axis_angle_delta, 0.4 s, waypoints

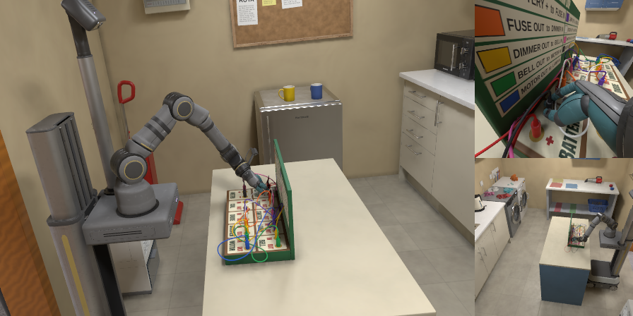R 524 139 48, 65 3 -76, 3 -100 -1, 0, tips 17 34 103, 24 50 107, 5 38 53. Base. Camera 448 -1255 756, -2 93 -37, 100 -2 -9

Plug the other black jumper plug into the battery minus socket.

position: 0.1 0.1 -0.7; rotation: -0.31 0.88 0.35 0.6; gripper: 0.0; thumb: -0.2 1.2 -0.5; index: -0.7 -1.9 -0.8; middle: 0.0 0.0 0.0
